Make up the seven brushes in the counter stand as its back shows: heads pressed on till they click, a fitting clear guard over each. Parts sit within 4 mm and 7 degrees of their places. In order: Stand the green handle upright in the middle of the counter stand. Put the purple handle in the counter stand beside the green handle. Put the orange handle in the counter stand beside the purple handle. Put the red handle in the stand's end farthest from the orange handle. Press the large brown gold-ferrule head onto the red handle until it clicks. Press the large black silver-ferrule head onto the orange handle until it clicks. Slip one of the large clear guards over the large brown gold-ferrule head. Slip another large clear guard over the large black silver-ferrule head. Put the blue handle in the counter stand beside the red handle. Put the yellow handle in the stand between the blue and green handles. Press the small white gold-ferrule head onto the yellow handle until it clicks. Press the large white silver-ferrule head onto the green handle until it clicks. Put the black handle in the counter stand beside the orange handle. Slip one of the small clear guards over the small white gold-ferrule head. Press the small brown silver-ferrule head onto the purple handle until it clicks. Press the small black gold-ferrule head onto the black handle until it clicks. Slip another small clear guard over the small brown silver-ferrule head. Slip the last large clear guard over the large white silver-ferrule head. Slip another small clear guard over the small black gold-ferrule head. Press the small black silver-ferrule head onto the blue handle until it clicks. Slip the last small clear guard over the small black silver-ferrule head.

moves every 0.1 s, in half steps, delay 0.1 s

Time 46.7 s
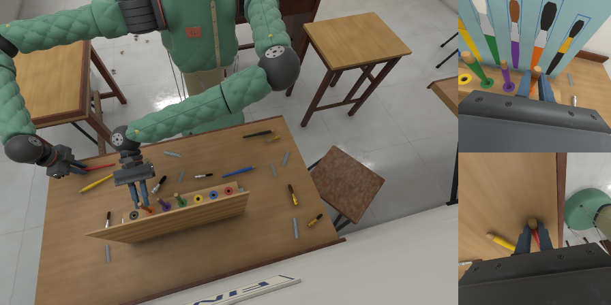C563 R353699336527596507476500597016e277633443 L429670293522547415403500475016e532605376

L502496502500500500500
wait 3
L502496504500500500517
hold
hold
L500496502
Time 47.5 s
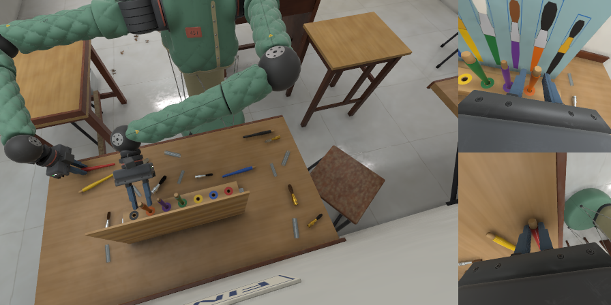C563 R353699336527596507476500597016e277633443 L429670293522547415403500475033e532605376

hold
R502492502 L500498506
R508486502498498502500 L502498514
R520472500492496504500 L505498530
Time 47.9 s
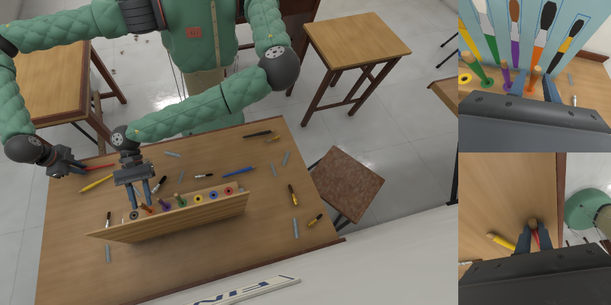C563 R353698336527596506476500597016e277633443 L428670293522548415403500475033e532605376

R538460495486492506500 L517500546502500500500
R560454491480486508500 L543502555508500502500e538498503
R578454489474480510500 L571504557518500504497e566500507
R586454489472478512500 L593508550526500506500e592504512
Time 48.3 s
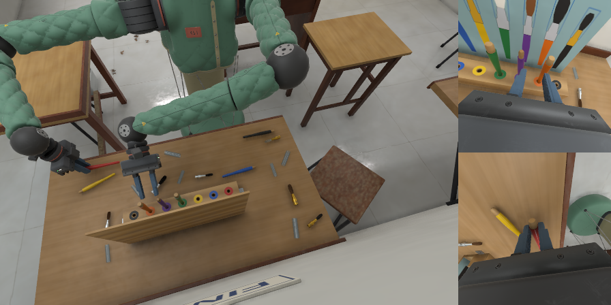C563 R363691334522598497468510594016e278631440 L434671303522551417403501475033e538604377

R590454488470478513500 L605512542532500507500e606510518
R592456488470480513500 L611510530534500507500e610512524
R594458490470478515500 L612510524536500507500e609516528
R596458490472478514500 L608510518534500507500e599516530
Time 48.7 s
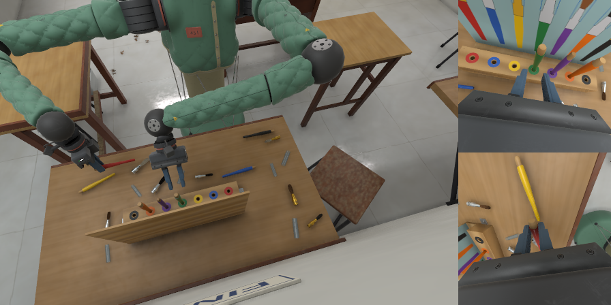C563 R382682332514597479452525584016e281626431 L456673311518570430403501476030e562604382

R598456492472480514500 L610510514532502507500e597518534
R602456492472480516500 L612510510530502507500e591520536
R606456492472478518500 L614508506530500507500e585518539
R606458490472480518500 L612508504528500506500
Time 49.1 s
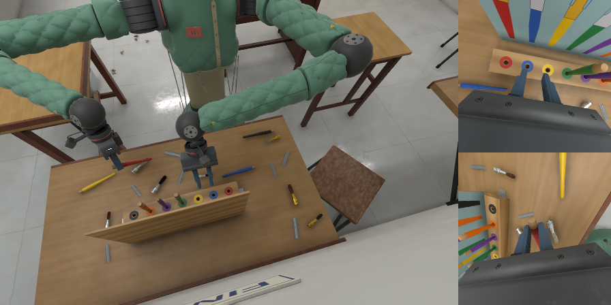C563 R403674329507592461436534569016e288616416 L480676313513585448403502478030e584606390

R604460490472480516500e572442409 L610508502528502506500
R604462490472480518500 L610508500528502508500
R604462490472480518500 L608508500528502508500
R604466490472482518500 L608510498528502506500e547520531
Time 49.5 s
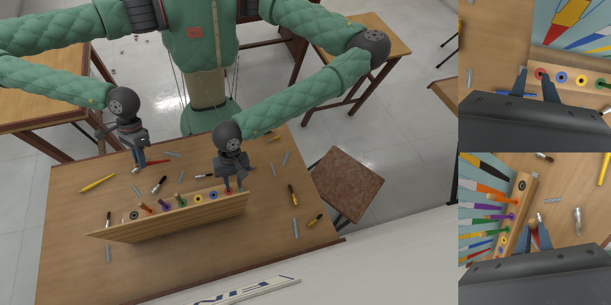C563 R425666327502583444422536551016e303604397 L503678313508594467402501479030e602610400

R608466488472482520500 L612510496528502506500
R606470488474482520500e611448416 L608510498528500508500
R606472488472482522500 L610512498526500508500
R604474488472482522500 L610514496524502506500
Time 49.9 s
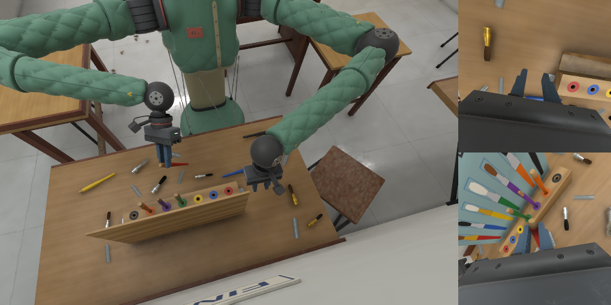C563 R451659323498568427410531531016e330590375 L530682312502599490402500480030e615615409

R600478486474484522500 L606516494518502504500e520522516
R598482482472484522500 L602516492512500502500e520518518
R596486484472484522500e625472448 L588516494e518520516
R596490482474484522500e627476454 L566520499502500500500e510522512
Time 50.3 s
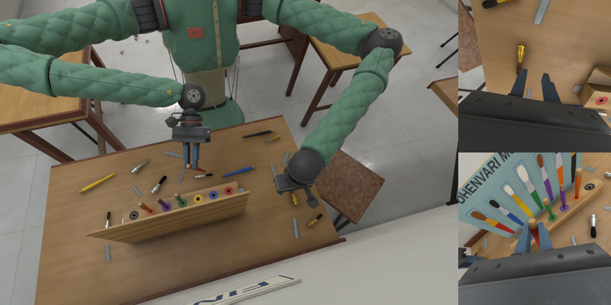C563 R469656320498554416404521516016e349584365 L549686310500600500402500481030e620617414

R596492480474486522500 L540518499
R592500476474486524500 L518512500
R580506475476488520500 L504504500
R558508477482492514500
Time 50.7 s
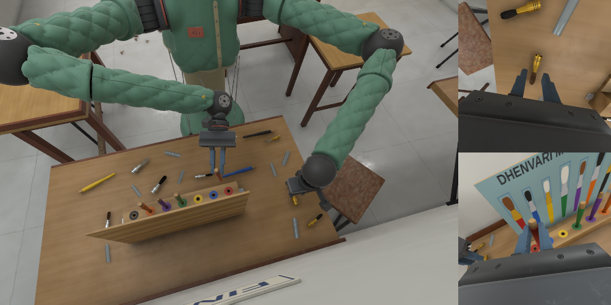C563 R489656315499538407400505504016e375579357 L557689309500600500402500481030e623619417

R536506481490494508500
R512502490496498504500
R500500496
hold
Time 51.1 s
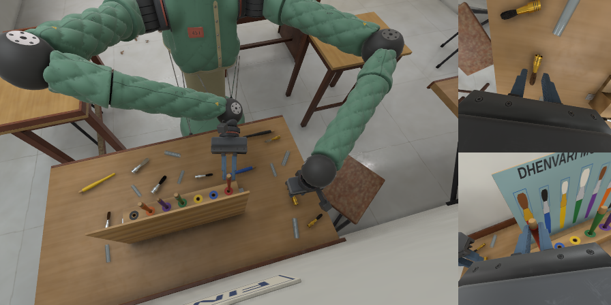C563 R496658311499531405400500500016e386579355 L557689309500600500402500481030e623619417

hold
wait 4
L496496502
R494498500 L494496502
L494496500
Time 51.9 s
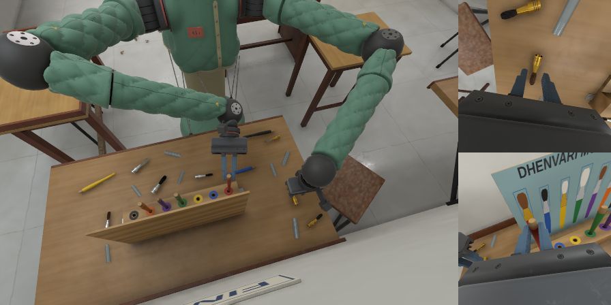C563 R496658311499531405400500501016e386579355 L557689309500600500402500481030e623619417

R494498502
hold
R498496502 L498496502
hold
